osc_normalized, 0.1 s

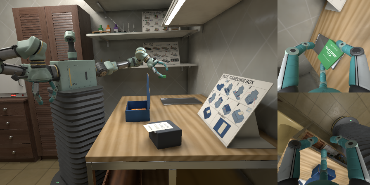R 404 -328 1050, 0 0 -100, -77 64 0, 40, tips 0 -28 146, 24 14 147, -24 14 147. L 482 499 1109, 65 37 -66, 20 -93 -31, 78, tips 0 47 150, 32 -18 147, -47 -31 146. Base. Camera 1234 -536 1218, -69 70 -20, 71 70 -4

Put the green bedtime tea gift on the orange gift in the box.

[0.000, 0.000, 0.000, 0.000, 0.000, 0.000, 0.44, 0.000, 0.000, 0.000, 0.000, 0.000, 0.000, 0.000, 0.000, 0.000, -0.062, -0.122, 0.058, -0.002, -0.001, 0.032, 0.11, 0.000, 0.000, 0.000, 0.000, 0.000, 0.000, 0.000, 0.000, 0.000, 0.000, 0.000, 0.000]
